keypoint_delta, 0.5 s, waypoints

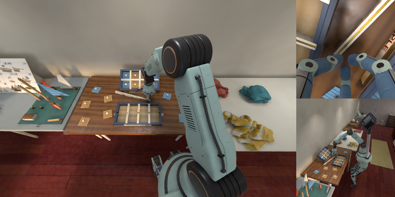R 2 649 487, 0 100 2, 11 -2 99, 10, tips 0 -13 147, 11 7 146, -11 6 146. Base. Camera 713, 0 82 58, 100 0 0

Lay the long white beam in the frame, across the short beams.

R403502516491503494518493542t500487500i512506500m488508500
